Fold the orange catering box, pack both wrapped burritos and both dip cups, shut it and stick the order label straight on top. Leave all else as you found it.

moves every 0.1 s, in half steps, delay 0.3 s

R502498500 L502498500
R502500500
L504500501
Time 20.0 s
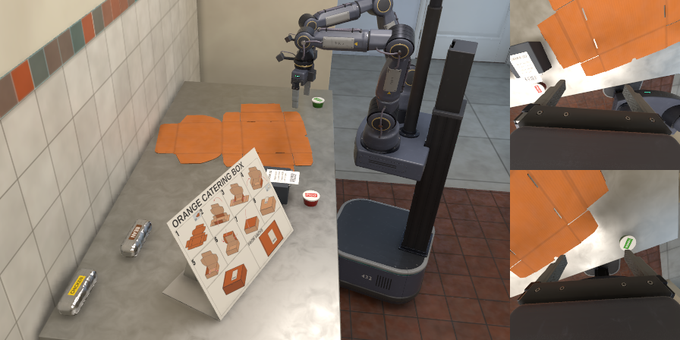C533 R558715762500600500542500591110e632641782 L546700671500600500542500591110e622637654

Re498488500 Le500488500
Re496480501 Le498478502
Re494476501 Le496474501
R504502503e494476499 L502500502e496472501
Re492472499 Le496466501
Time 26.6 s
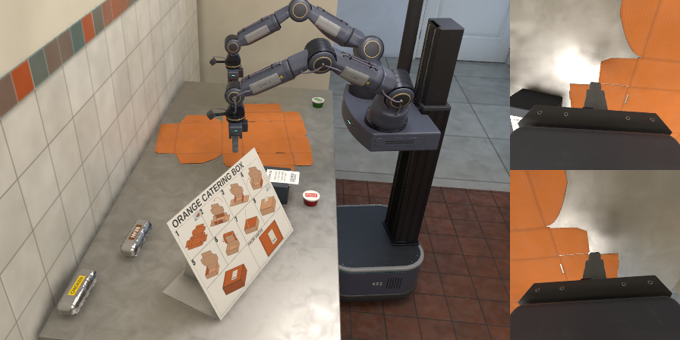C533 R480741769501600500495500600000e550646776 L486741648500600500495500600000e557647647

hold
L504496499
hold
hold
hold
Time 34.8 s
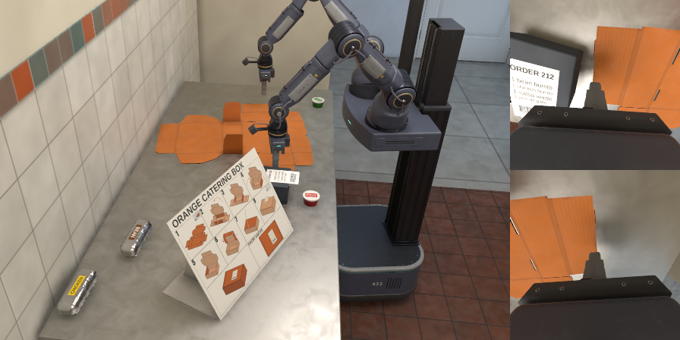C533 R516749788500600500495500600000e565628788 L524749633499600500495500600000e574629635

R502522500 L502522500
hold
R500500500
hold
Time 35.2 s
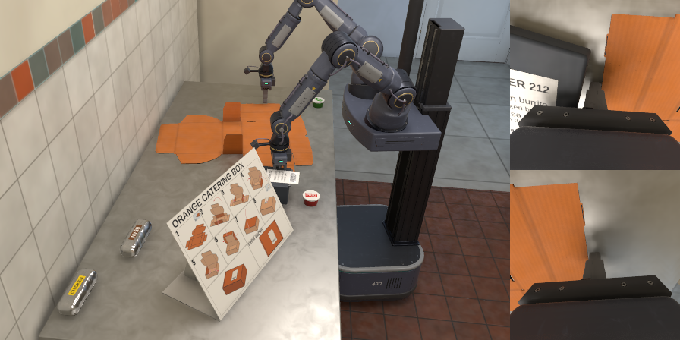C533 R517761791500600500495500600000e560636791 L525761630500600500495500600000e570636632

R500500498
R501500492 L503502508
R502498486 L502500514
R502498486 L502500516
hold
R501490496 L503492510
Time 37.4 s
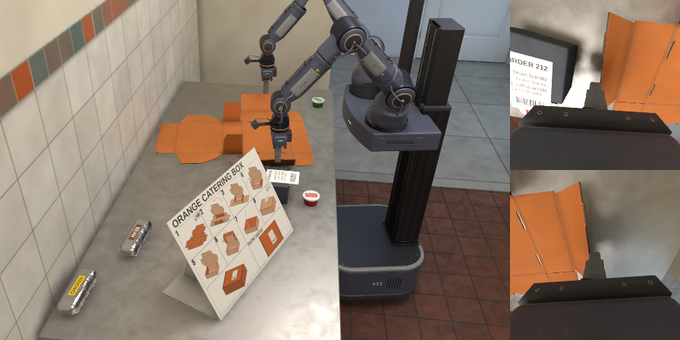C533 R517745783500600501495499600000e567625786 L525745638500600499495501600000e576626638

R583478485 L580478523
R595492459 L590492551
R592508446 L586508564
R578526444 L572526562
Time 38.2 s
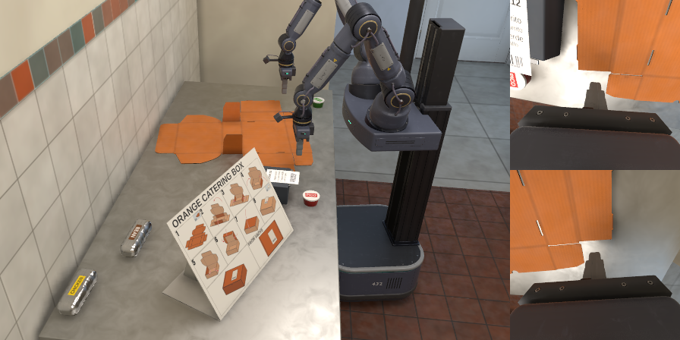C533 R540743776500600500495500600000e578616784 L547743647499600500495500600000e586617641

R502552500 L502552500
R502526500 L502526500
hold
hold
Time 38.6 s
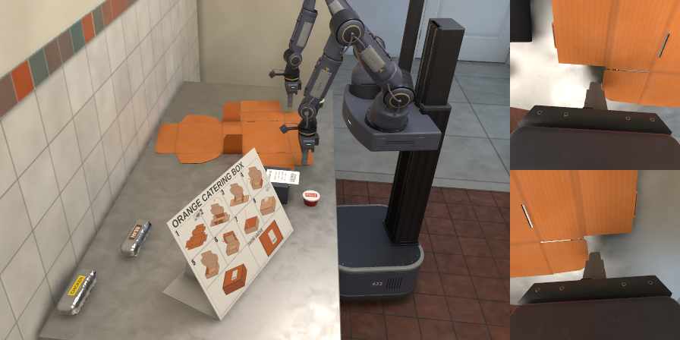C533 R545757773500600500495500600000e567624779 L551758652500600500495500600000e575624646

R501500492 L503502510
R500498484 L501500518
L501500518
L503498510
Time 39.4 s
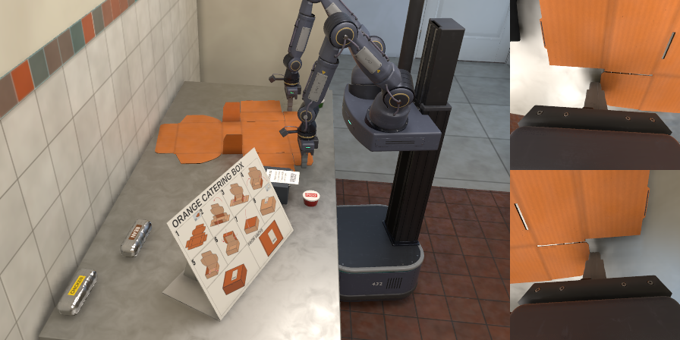C533 R545761771500600501495499600000e564626776 L551761653500600499495501600000e572626649

R502462484 L500462516
R502464482 L500462518
R503466478 L499466522
R503466476 L499466524
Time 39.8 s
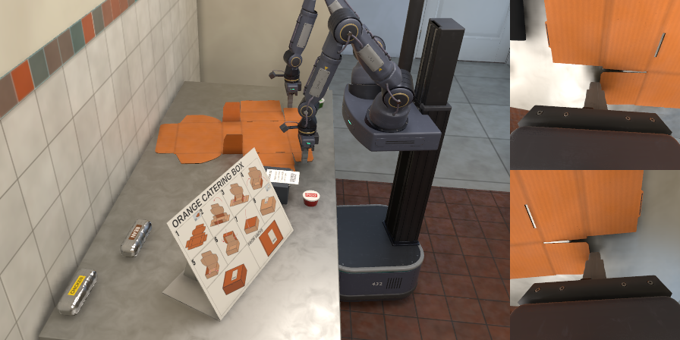C533 R545755771500600501495499600000e569622776 L551756654500600499495501600000e576622649

R504468472 L498468528
R503476476 L499476524
R502494498 L499494504
R501518522 L501516480
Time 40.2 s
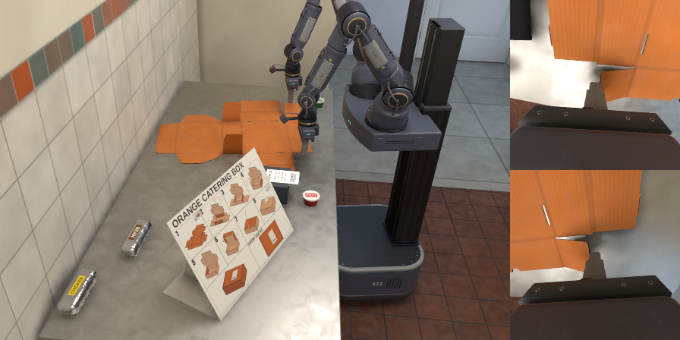C533 R545748767500600501495499600000e575617776 L551748657500600499495501600000e582617649

R499538534 L502536468
R500548532 L504548468
R501556520 L503556480
R501554506 L503554492
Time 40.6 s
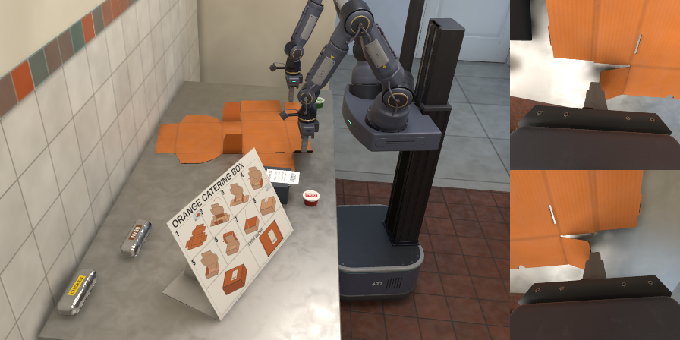C533 R545747767500600500495500600000e575616777 L551747657500600500495500600000e583617649

R501524496 L501524504
R503488490 L501488510
R506464485 L502466514
R504458482 L502458516
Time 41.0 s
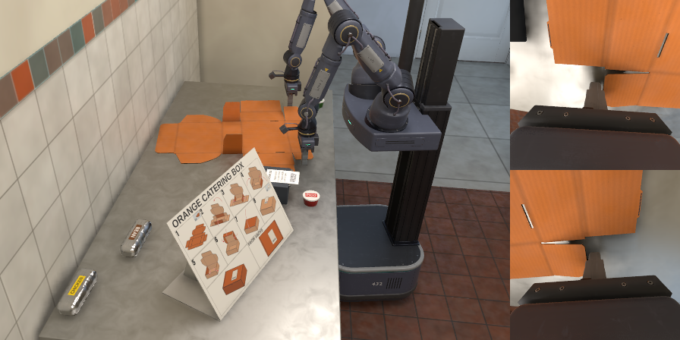C533 R545758772500600500495500600000e566624778 L551758653500600500496500600000e574625647

R501458476 L501458524
R502458472 L500458530
R503458464 L499460536
R504464458 L500464542
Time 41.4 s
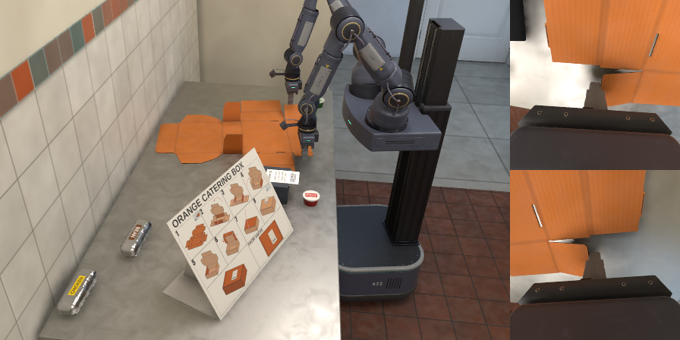C533 R545753769500600500495500600000e570620776 L551753656500600500495500600000e577621649

R503470452 L499470548
R503478446 L499478554e507492519
R504488442 L498488558
R504496440 L498496558
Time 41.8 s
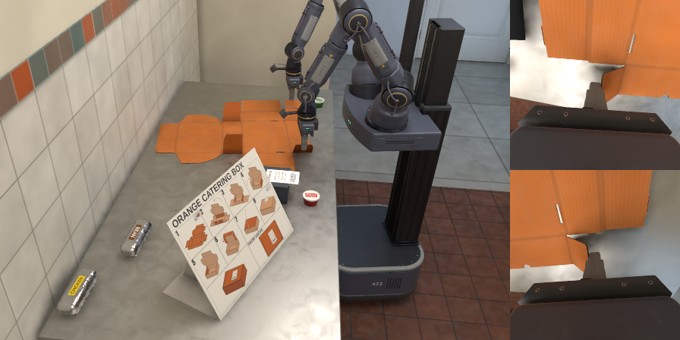C533 R545745763500600500495500600000e577615773 L551746662500600500495500600000e583616652

R504506440 L497506562
R507514438 L497514562
R506524440 L498524558
R504532444 L499532554
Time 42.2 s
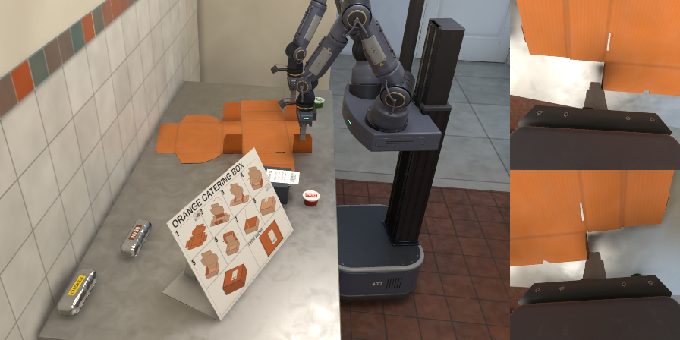C533 R546742749500600500495500600000e578613766 L550742675500600500495500600000e584614658

R504540456 L500540546
R503544466 L501546535
R503544480 L501544520
R503536492 L501536508
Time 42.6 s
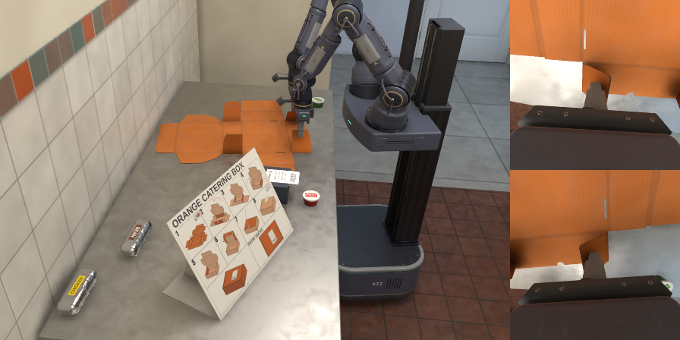C533 R547747737500600500495500600000e575617755 L549747688500600500495500600000e578618669

R502522498 L502520502
L502506500
hold
hold
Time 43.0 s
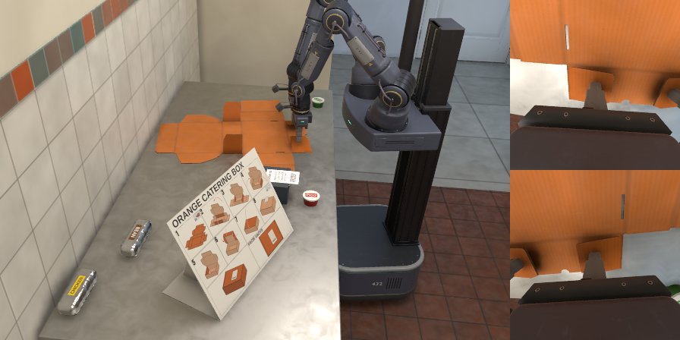C533 R547756732500600500495500600000e569623747 L549756693500600500495500600000e572624676

hold
R496474514500484500500 L508476487
R492450527500468500500 L515454476
R487444533500462502500 L522446471
R480452528500462502500 L526452471
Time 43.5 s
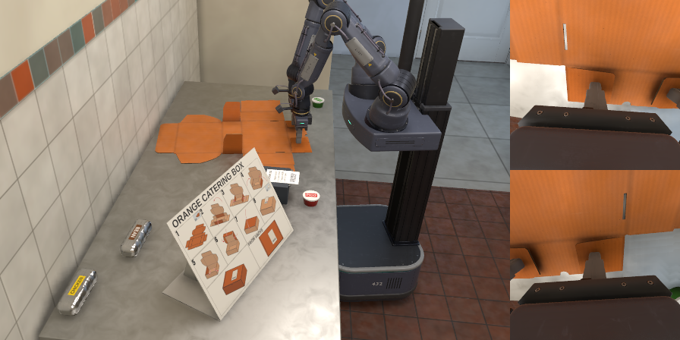C533 R547757732500600500495500600000e568624747 L549757693500600500495500600000e572625677

R465464519500462500500 L536464473
R452476512500464500500 L548478476
R445486502500464502500 L556490477
R448494493498464502500 L554500477
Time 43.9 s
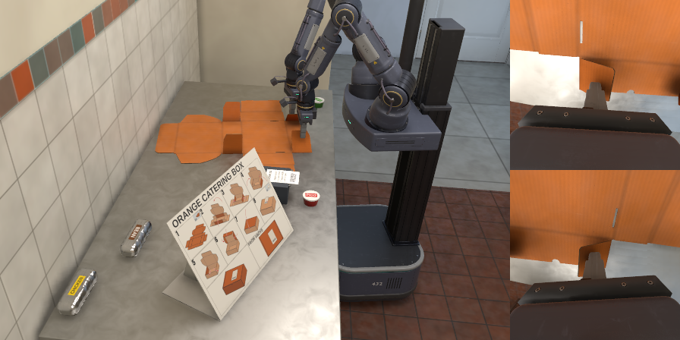C533 R544746738499600499470500595000e573618759 L553747687500600500495500600000e580617669

R459500474493464505500 L538514475
R471506460487464508500 L522524475
R481510449485466508500 L508518483
R485510445483468508500
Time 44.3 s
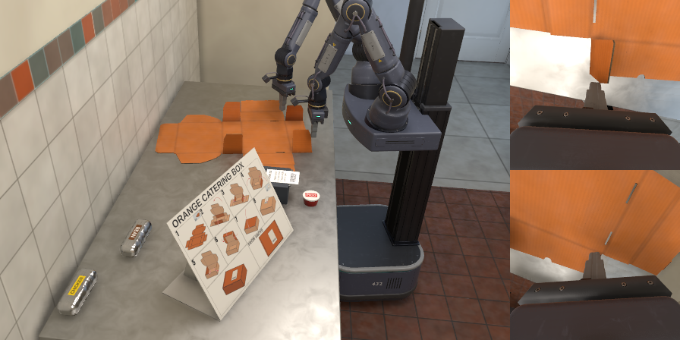C533 R533743738499600499445501584000e570620766 L564744682500600500495500600000e586612666

R488510444483470510500 L502500498
R488512444483470510500
R488512442483468510500
R486510443483468508500
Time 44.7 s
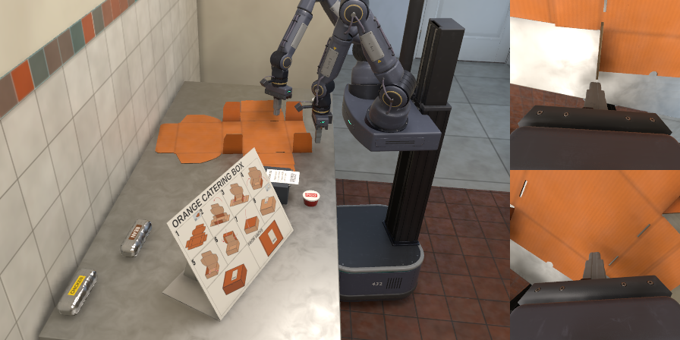C533 R527745728496599487425505566000e565625769 L566748679500600500495500600000e584614667

R488510444483468508500
R489510446481468509500
R490510444481468509500
R488512442483468510500
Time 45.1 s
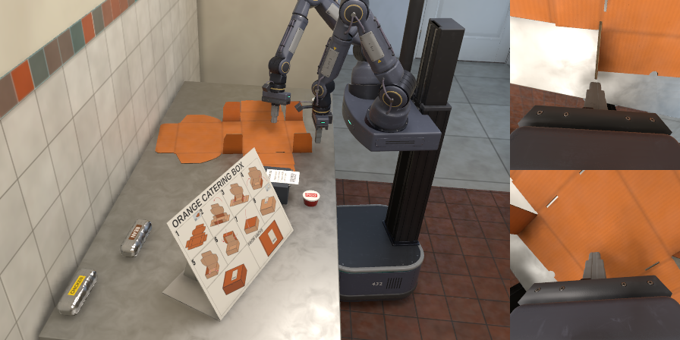C533 R524748716494596473411507545000e559632771 L566748679500600500495500600000e584614667

R488510444483468508500
R490510444483468508500
R489510446483468510500
R491508448483470510500
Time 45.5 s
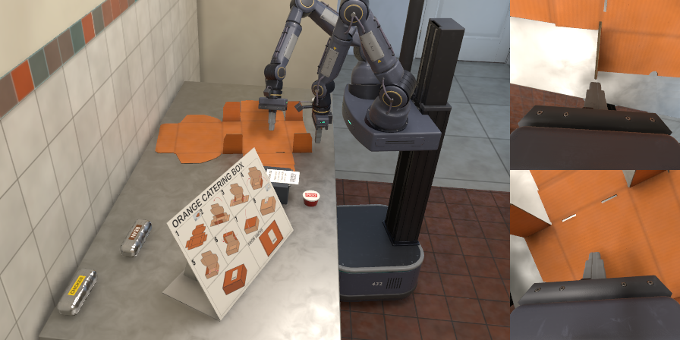C533 R521750703496591460403506522000e552642775 L566748679500600500495500600000e584614667

R494504469489482505500
R499500490496494501500
R502498498
hold
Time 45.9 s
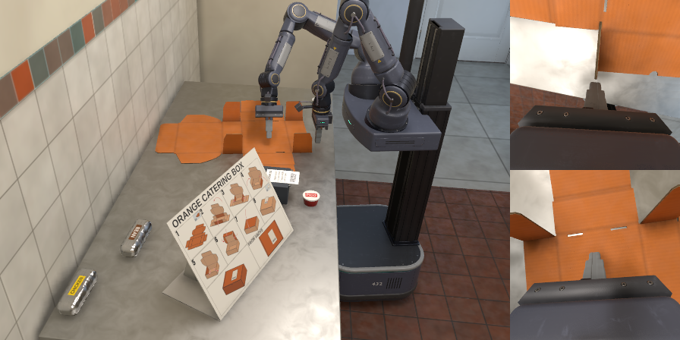C533 R518753691502585448400501497000e546655778 L566748679500600500495500600000e584614667

hold
hold
R502498500500500500540
R502498500500500500540
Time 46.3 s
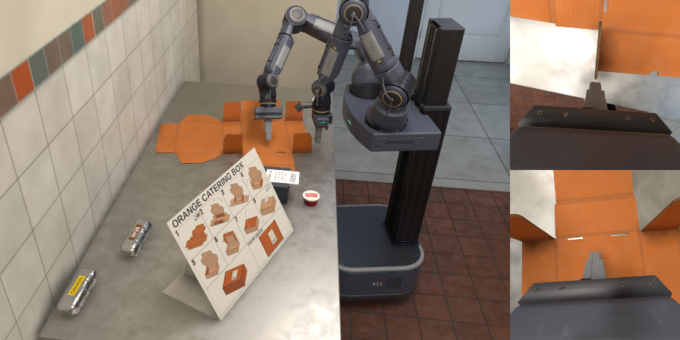C533 R518753690503584446400500495000e546657778 L566748679500600500495500600000e584614667

R502498500500500500540
R502500500500500500540
R502500500500500500540
R502498500500500500540
R502498500500500500534
hold
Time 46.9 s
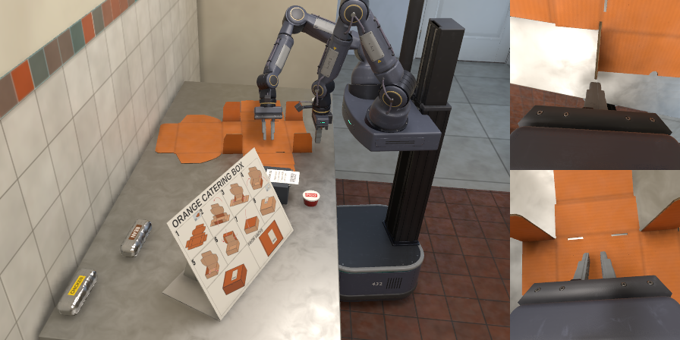C533 R518753690503584446400500495027e546658778 L566748679500600500495500600000e584614667

hold
hold
R500508500
R500522500502502500500
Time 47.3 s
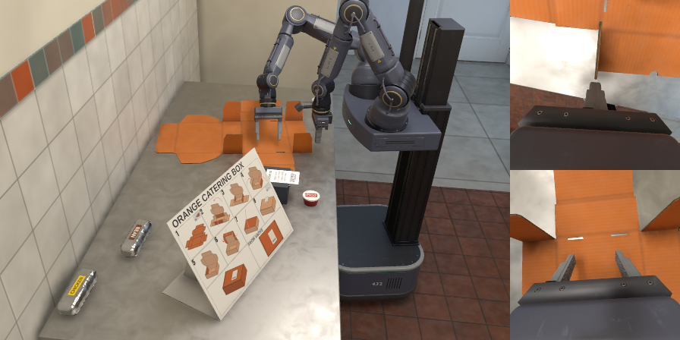C533 R518753690503584446400500495076e546658778 L566748679500600500495500600000e584614667

R500534500
R500534498
R502526500 L494498499
L478496497
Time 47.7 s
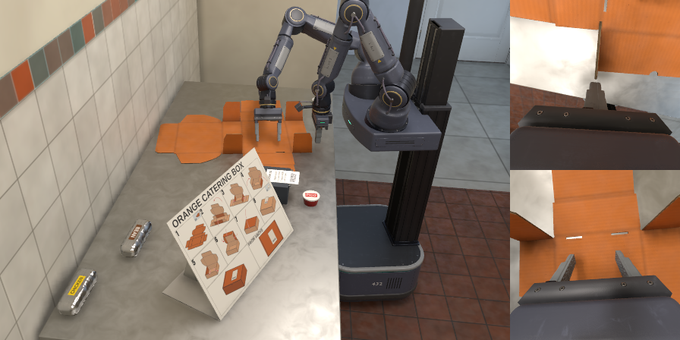C533 R518755690503585447400500495076e545659777 L566748679500600500495500600000e584614667

L468488496
L468476498
L465466501
L456462500
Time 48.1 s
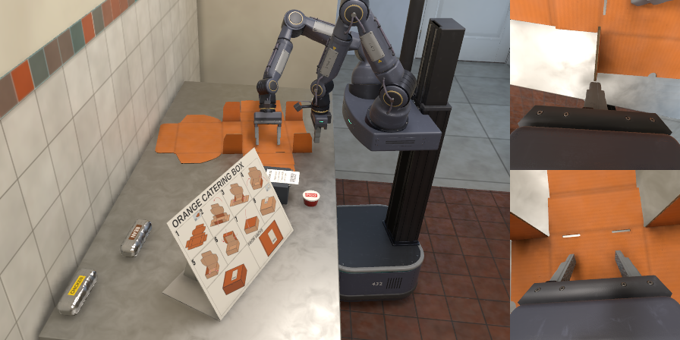C533 R518759690502584446400500496075e544662777 L564747679500600500496500600000e583614666

L445466501
R502518500 L441474500
R502498498500500500500 L518510500500500500500
hold
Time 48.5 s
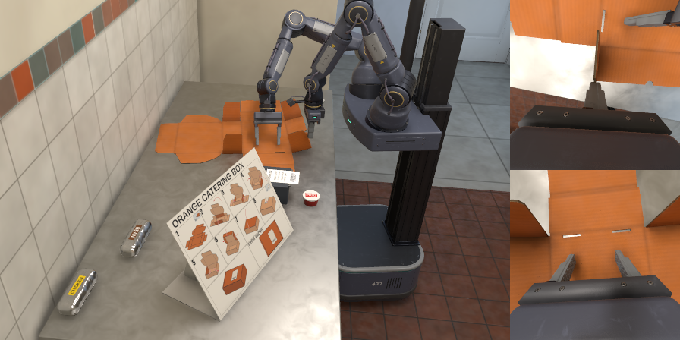C533 R518759690502584446400500495076e544662777 L557741678501600500496500600000e586612660

hold
hold
hold
hold
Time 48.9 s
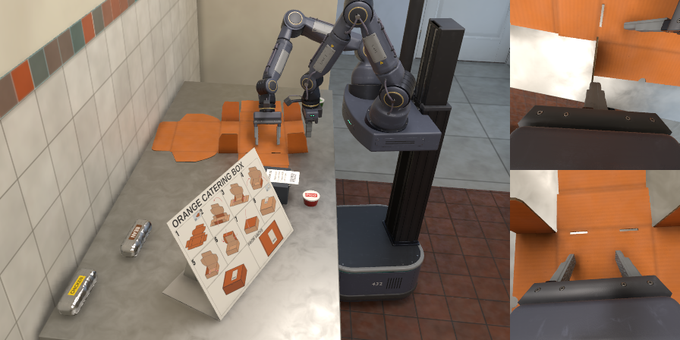C533 R518759690502584446400500496076e544662777 L557741678501600500495500600000e586613660

hold
hold
R502502500 L516504502
R502504500 L532508504500500502500
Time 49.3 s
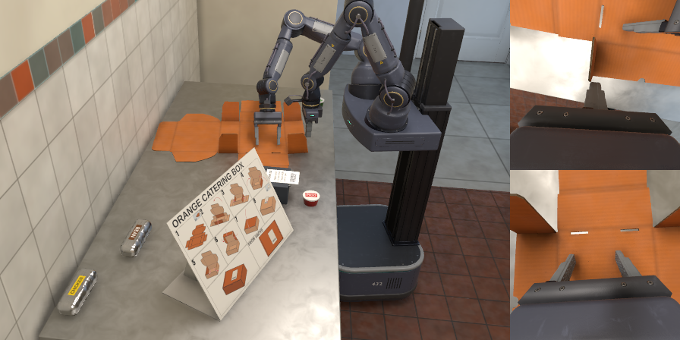C533 R518759690502584446400500496076e544661777 L556741678501600500495500600000e587612660

R502506502 L538510505
R504508503 L534510505502500502500
R509508511502498500500 L525512508
R515508522502494500500 L515512510
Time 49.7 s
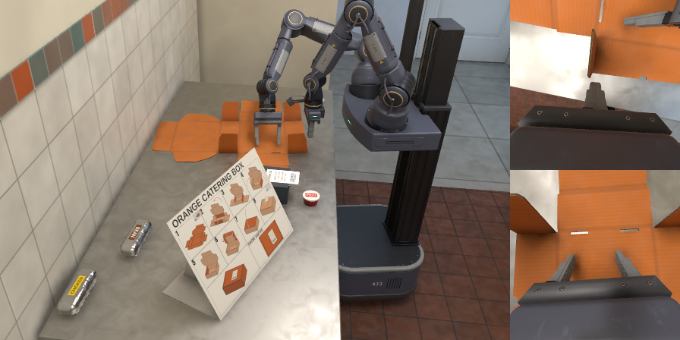C533 R518759690502584446400500496076e544661777 L560742679500600500495500600000e587612662

R518508531502494500500 L509510511
R520508529502494500500 L509510511
R516510518 L511512512
R509512509 L509512511
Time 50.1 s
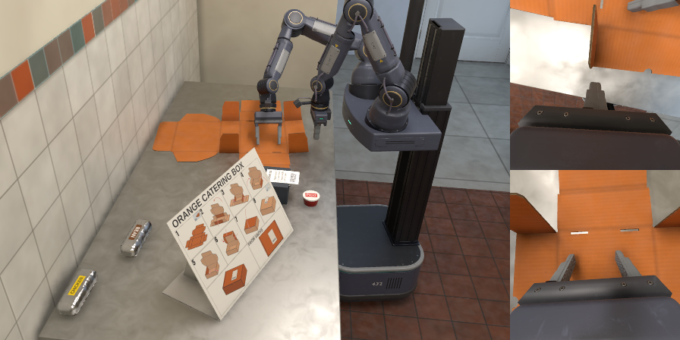C533 R519759692503584446400500494076e545661779 L565745680499600500495500600000e587612665

R503514505
hold
hold
L486496498
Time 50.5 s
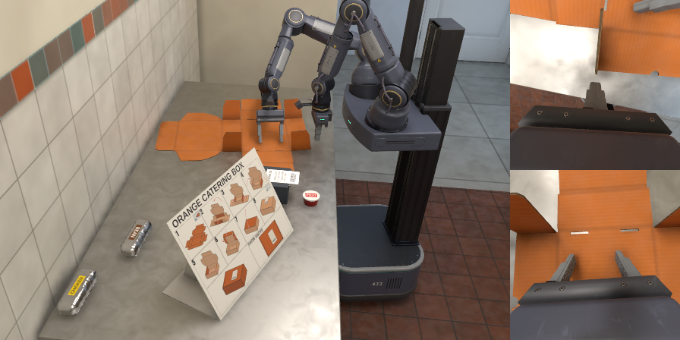C533 R521759695504584446400500492076e545661782 L566747683499600500495500600000e585614669

L470492498
L464484499
L466476499
L464468499
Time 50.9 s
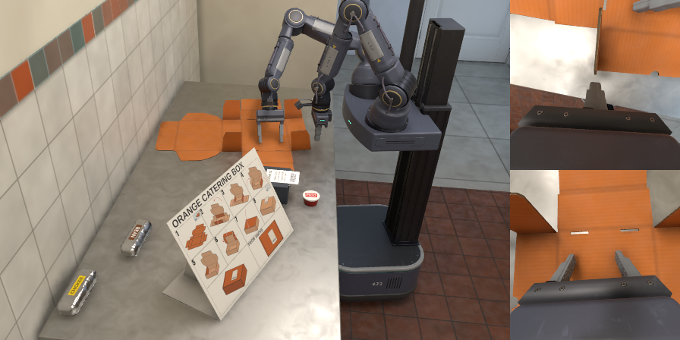C533 R521759695504584446400500492076e545661782 L565747683499600500495500600000e584614669

L454464500
L445470501
L439478502
L437486499500500502500
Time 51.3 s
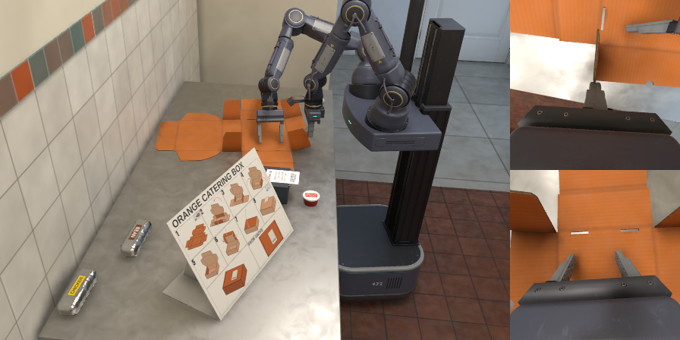C533 R521759695504584446400500492075e545661782 L558743682500600500495500600000e585613664

L436492499
L437502499
L439510500
L447516501
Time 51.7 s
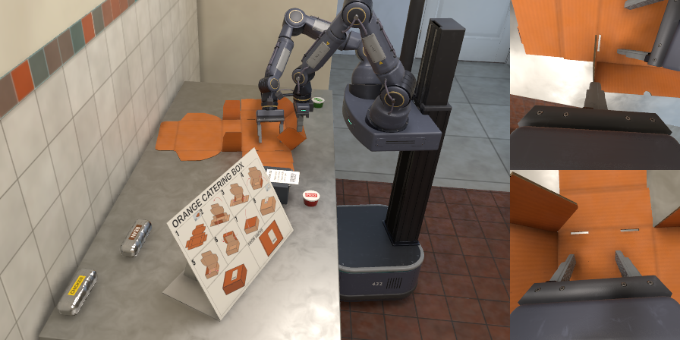C533 R521759695504584446400500492075e545661782 L546737682500600500495500600000e584614661

L456520500
L464526499
L472528500
L488522500
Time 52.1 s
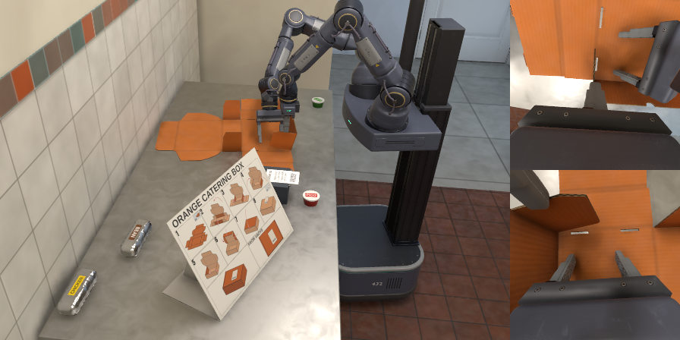C533 R521759695504584446400500492075e545661782 L534739682500600500495500600000e578619661

hold
hold
L478498501
L461480503
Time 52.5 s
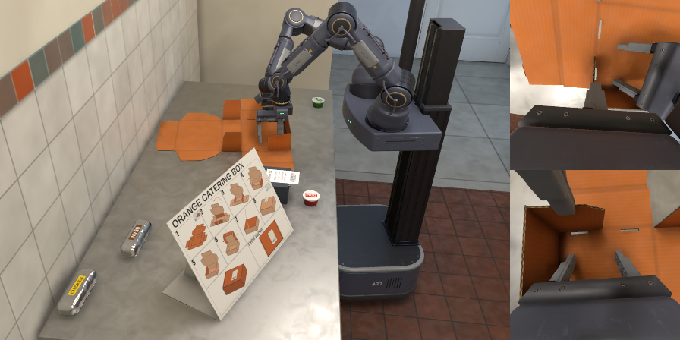C533 R521759695504584446400500492075e545662782 L529741682501600500495500600000e573622662

L443470500
L428464498
L416472494
L408480491
